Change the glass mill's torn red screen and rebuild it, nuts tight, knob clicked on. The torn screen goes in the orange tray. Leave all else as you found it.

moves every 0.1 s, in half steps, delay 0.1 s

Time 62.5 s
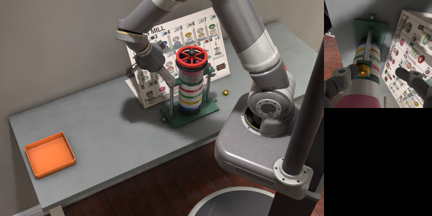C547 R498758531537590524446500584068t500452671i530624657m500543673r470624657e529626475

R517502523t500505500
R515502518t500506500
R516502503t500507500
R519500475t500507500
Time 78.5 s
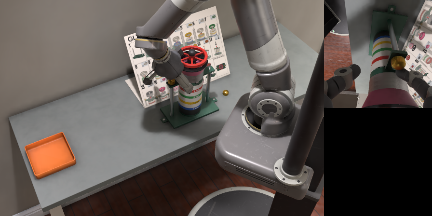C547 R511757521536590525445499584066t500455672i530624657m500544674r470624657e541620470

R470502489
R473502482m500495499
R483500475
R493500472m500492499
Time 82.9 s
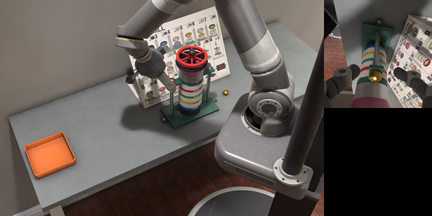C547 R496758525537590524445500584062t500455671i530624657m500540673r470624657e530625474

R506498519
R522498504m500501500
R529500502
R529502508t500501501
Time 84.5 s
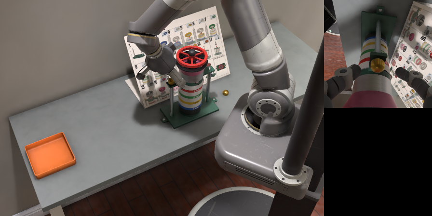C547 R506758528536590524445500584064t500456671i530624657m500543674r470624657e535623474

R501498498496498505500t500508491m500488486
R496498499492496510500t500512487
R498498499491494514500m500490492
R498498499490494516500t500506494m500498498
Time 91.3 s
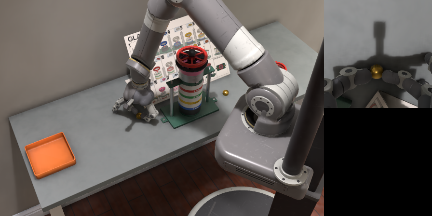C547 R471807528492600505416490554017t500477658i530595676m500517660r470596676e512649502

Rt500499500m500501500
Rt500497500m500502500
R500498500t500496500m500504500
R500488500t500495500m500505500
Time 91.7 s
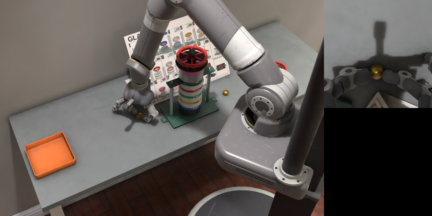C547 R471807528492600505417490554018t500476658i530595676m500518660r470596676e512649501

R503472499499498497500t500488501i500514492m500513500r500514492
R507452492503500492500t500487506i500517491m500520509r500517490
R515434482510502491500t500480516i500517490m500521516r500517490e513452434
R526424463516504485500t500474517i500516489m500526516r500516489e516444408
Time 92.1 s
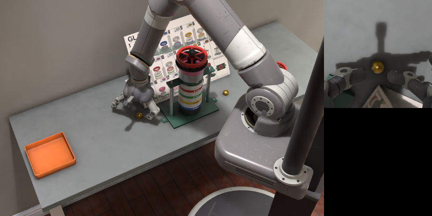C547 R472801527494600506416492554040t500467659i530605671m500530662r470605671e514645498

R538416452523506478500t500471512i500512491m500528509r500513490e519442392
R547408447528508476500t500473505i500510492m500525503r500509492e533444395
R553400447533510473500t500483501i500505495r500505495e547448411
R559396460537510469500e548458424
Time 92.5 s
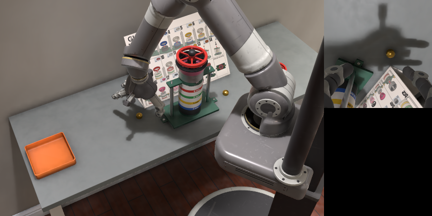C547 R480783518507597521418494556103t500436676i530622660m500563678r470622660e520631477

R565394479537510467500i500503497
R570396500536512464500
R574402520534512463500i500505496
R567416532531512466500i500505496
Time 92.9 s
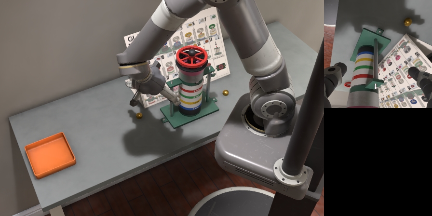C547 R495759513530584544421496561119t500428676i530621660m500570678r470624657e532623463

R559434538527510471500
R542454532518508479500i500501499
R526472522512506485500i500501499
R515486512508504490500
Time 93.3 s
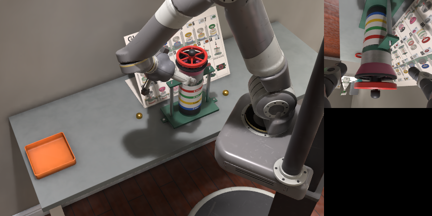C547 R508743521548568555425499567119t500428676i530624658m500570678r470624657e535621461

R505496504
hold
hold
hold
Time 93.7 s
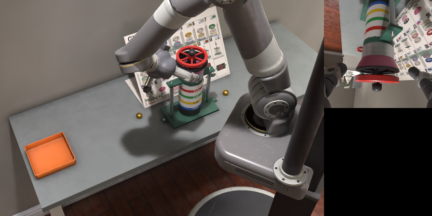C547 R510742522552564556426500568119t500428676i530623658m500570678r470624657e534622460

Rt500498500i500499500m500502500r500498502
Rt500492501i500490507m500508501r500489509
Rt500485501i500483512m500510501r500477516
Ri500479513m500513501r500470518
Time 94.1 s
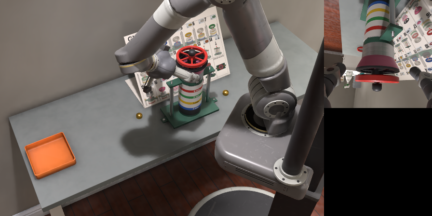C547 R510742522552564557427500568128t500423676i530615665m500575678r470619662e534622460

Rt500487499i500485508m500510500r500476513
Ri500493503m500510499r500486507
hold
Ri500504497
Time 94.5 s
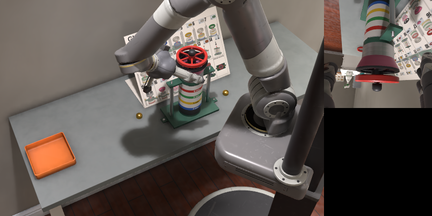C547 R510742522552564557427500568152t500409676i530591680m500589678r470592677e534622460

Rt500501500i500499498m500498500r500497500
R505504504t500511500i500491498m500489500r500489500
R509510510t500512500i500488498m500488500r500488500
R520522522t500511500m500489500r500489500
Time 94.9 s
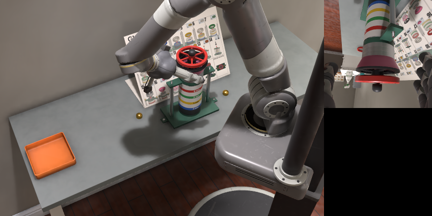C547 R510742523552564556427500568146t500414676i530583680m500584678r470584678e534622461

R528532533t500503500i500499499m500496500r500496500
R528534535i500497499m500497500r500497500
R525528530t500500499
R524522523t500502500
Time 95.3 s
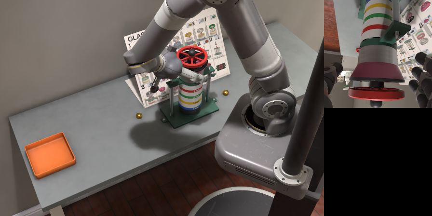C547 R516749530552564556427500568134t500419677i530577678m500576678r470576678e530624463

R520518520t500501500i500501500m500499500r500499500
R515514518i500501500
R512512515t500502500i500499500m500499500
R509508510t500505501i500496501m500498501r500498501
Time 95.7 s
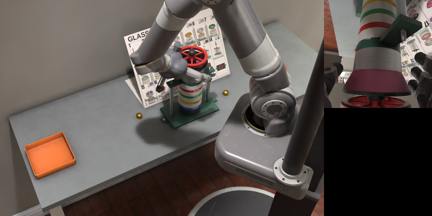C547 R520753534552564556427500568132t500420676i530577678m500575678r470575678e528625465

Rt500502500i500499500m500501500r500501500
Rm500501500r500501500
Rt500499499
Rt500500499i500499500m500499500r500500499
Rt500509500i500490500m500491500r500491500
Rt500512500i500488500m500489500r500489500
